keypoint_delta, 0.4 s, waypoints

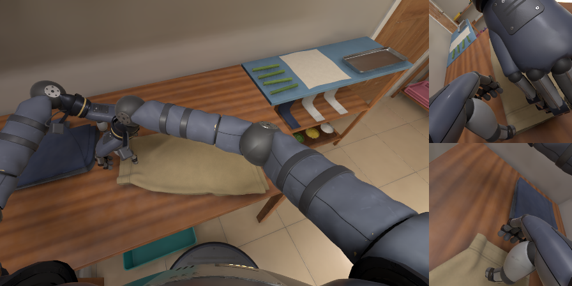R -289 522 286, 3 100 1, -98 3 -18, 61, tips 15 9 125, 21 86 125, 4 85 125, -12 86 122, -27 88 109. L -315 522 399, 5 100 1, -97 6 -26, 63, tips 15 -8 125, 21 -86 126, 4 -85 125, -12 -86 122, -27 -88 109. Base. Camera 597, 0 82 57, 100 0 0

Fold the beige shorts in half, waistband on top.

R502537502495502498503500499t500500500i500500500m500500500r500500500 L503538499496500499505499501t500501500i500500500m500500500r500499500l500500500
